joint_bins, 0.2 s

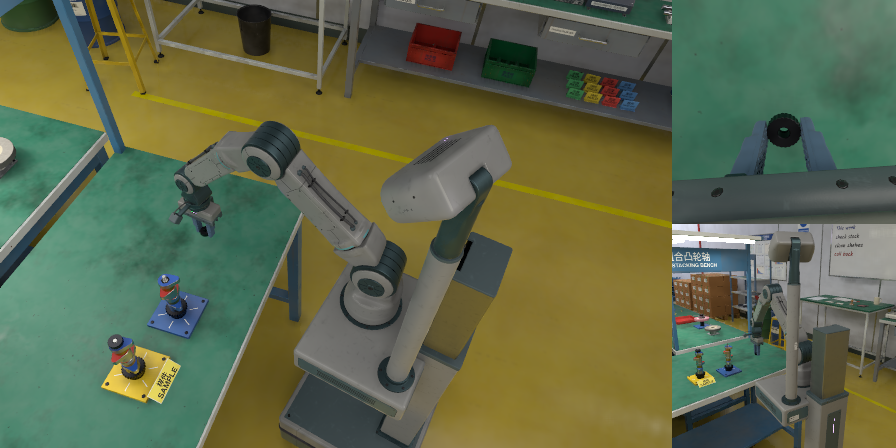R joints -7 39 -7 99 7 43 83, 590 11 56, -1 0 -100, 100 5 0, 31. Torso joints 543. Base. Camera -97 639 1221, 25 -57 -79, -88 -46 6

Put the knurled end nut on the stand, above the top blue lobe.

119 114 129 128 124 141 128 1 128 128 128 128
